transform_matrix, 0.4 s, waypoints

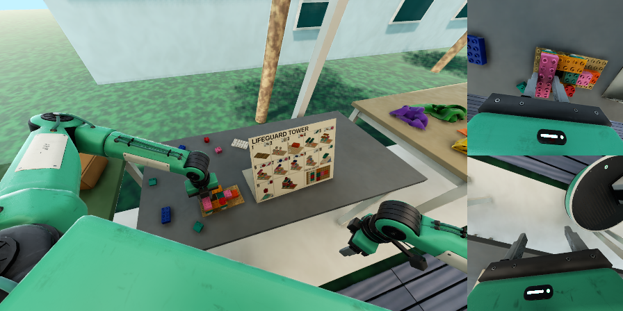R 362 -326 79, 0 -1 -100, -84 54 -1, 80. L 390 211 77, -1 1 -100, 58 -81 -1, 30. Base. Head 15 48. Camera 130 20 669, 65 17 -74, 26 -97 0
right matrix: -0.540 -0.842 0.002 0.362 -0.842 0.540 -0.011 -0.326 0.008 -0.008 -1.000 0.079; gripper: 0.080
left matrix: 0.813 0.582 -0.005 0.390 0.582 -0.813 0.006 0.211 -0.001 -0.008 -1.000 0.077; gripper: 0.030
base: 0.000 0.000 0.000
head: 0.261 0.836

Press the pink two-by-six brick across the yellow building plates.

right matrix: -0.540 -0.842 0.001 0.361 -0.842 0.540 -0.012 -0.326 0.010 -0.008 -1.000 0.079
left matrix: 0.818 0.575 -0.004 0.390 0.575 -0.818 0.007 0.210 0.001 -0.008 -1.000 0.060; gripper: 0.020
head: 0.259 0.836
